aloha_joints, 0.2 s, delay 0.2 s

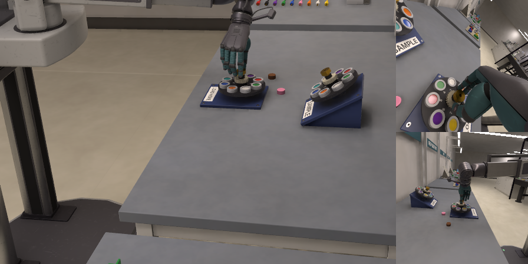R joints -12 83 160 -34 -97 110, 668 17 93, -1 0 -100, -16 -99 0, 32, tips 15 23 122, 21 71 124, 4 68 123, -12 64 119, -28 65 108. Torso joints 708. Base. Camera 969 -1817 831, -21 87 -45, 98 20 -7
[-0.202, 1.454, 0.160, -0.600, -1.697, 1.926, 0.34, 0.015, 0.023, 0.122, 0.021, 0.071, 0.124, 0.004, 0.068, 0.123, -0.012, 0.064, 0.119, -0.028, 0.065, 0.108, 0.708, 0.000, 0.000, 0.000]

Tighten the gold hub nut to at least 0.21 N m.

[-0.157, 1.433, 0.063, -0.583, -1.107, 1.138, 0.38, 0.015, 0.022, 0.122, 0.021, 0.073, 0.124, 0.004, 0.072, 0.123, -0.012, 0.073, 0.119, -0.028, 0.075, 0.108, 0.708, 0.000, 0.000, 0.000]
